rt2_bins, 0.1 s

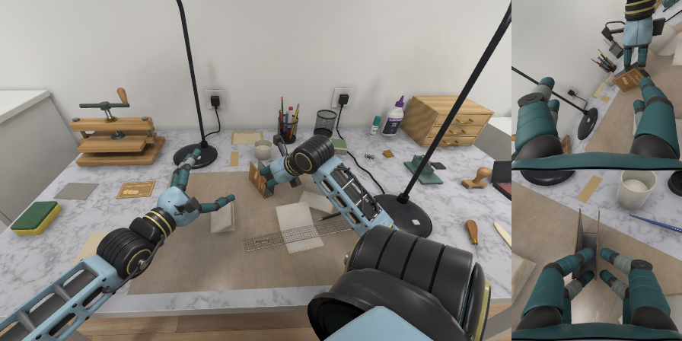R 434 -482 823, 63 -17 -76, -26 -96 0, 7, tips 19 -11 130, 19 12 131, -19 12 131, -19 -12 131. L 467 -285 921, 22 -98 1, -62 -15 -77, 112, tips 19 66 131, 19 -66 131, -19 -66 131, -19 66 131. Head -47 39. Camera 111 -65 1274, 53 -57 -63, -73 -68 0

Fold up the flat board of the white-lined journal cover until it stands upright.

0 123 129 135 128 128 128 234 128 128 128 128 128 128 128 128 128 128 128 128 128 128 128 128 128 128 0 128 128 128 128 128 128 128 128 128 128 128 128 128 128
